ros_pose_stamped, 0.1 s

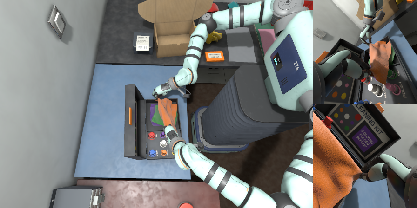R 581 6 68, 29 6 -96, 94 19 29, 0, tips 11 34 105, 19 41 105, 5 37 105. L 531 207 117, 8 -15 -99, -47 86 -17, 0, tips 11 -31 104, 18 -40 105, 4 -34 103. Base. Camera 601 379 870, -2 -39 -92, -100 1 2
right_pose: {position: {x: 0.5810, y: 0.0059, z: 0.0679}, orientation: {x: 0.624, y: 0.767, z: 0.114, w: 0.093}}
right_gripper: {position: 0.0000}
right_thumb: {thumb_x: 0.0113, thumb_y: 0.0342, thumb_z: 0.1047}
right_index: {index_x: 0.0194, index_y: 0.0415, index_z: 0.1053}
right_middle: {middle_x: 0.0046, middle_y: 0.0373, middle_z: 0.1051}
left_pose: {position: {x: 0.5313, y: 0.2065, z: 0.1167}, orientation: {x: -0.247, y: 0.965, z: -0.083, w: 0.021}}
left_gripper: {position: 0.0000}
left_thumb: {thumb_x: 0.0114, thumb_y: -0.0315, thumb_z: 0.1043}
left_index: {index_x: 0.0181, index_y: -0.0405, index_z: 0.1050}
left_middle: {middle_x: 0.0040, middle_y: -0.0336, middle_z: 0.1028}
base: {forward: 0.0000, left: 0.0000, turn_left: 0.000}

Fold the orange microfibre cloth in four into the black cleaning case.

right_pose: {position: {x: 0.5852, y: 0.0068, z: 0.0684}, orientation: {x: 0.624, y: 0.766, z: 0.121, w: 0.099}}
right_thumb: {thumb_x: 0.0153, thumb_y: 0.0580, thumb_z: 0.0938}
right_index: {index_x: 0.0157, index_y: 0.0259, index_z: 0.0975}
right_middle: {middle_x: 0.0044, middle_y: 0.0311, middle_z: 0.1013}
left_pose: {position: {x: 0.5336, y: 0.2068, z: 0.1171}, orientation: {x: -0.248, y: 0.965, z: -0.083, w: 0.021}}
left_gripper: {position: 0.0004}
left_thumb: {thumb_x: 0.0153, thumb_y: -0.0556, thumb_z: 0.0932}
left_index: {index_x: 0.0155, index_y: -0.0243, index_z: 0.0968}
left_middle: {middle_x: 0.0042, middle_y: -0.0300, middle_z: 0.1011}
base: {forward: -0.0001, left: 0.0000, turn_left: 0.000}
